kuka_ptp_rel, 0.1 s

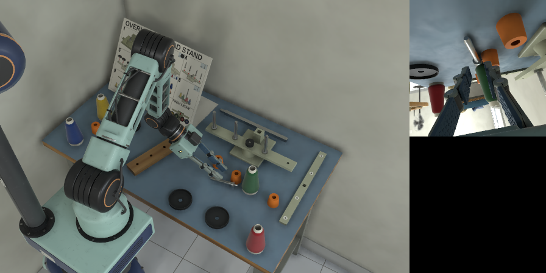R joints -8 57 11 116 -82 60 -9, 452 -85 821, 14 -75 -65, 98 19 0, 27. Torso joints 396. Base. Camera -353 -582 2083, 54 37 -75, 56 -83 -1

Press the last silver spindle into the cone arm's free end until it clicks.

PTP_REL {A1 0.02, A2 1.34, A3 -0.52, A4 -0.54, A5 -1.03, A6 -0.74, A7 0.78}
